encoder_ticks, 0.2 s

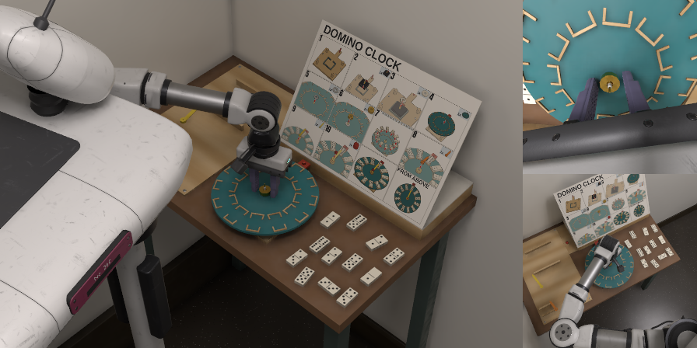R joints -48 91 97 120 93 84 -76, 649 -87 45, 0 0 -100, -6 100 0, 35. Torso joints 638. Base. Camera -527 -735 1422, 62 35 -70, 47 -88 -2
1504,3078,3154,3414,3108,2998,1184,35,638,0,0,2048

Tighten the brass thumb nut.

1505,3074,3151,3413,3110,3003,820,35,638,0,0,2048
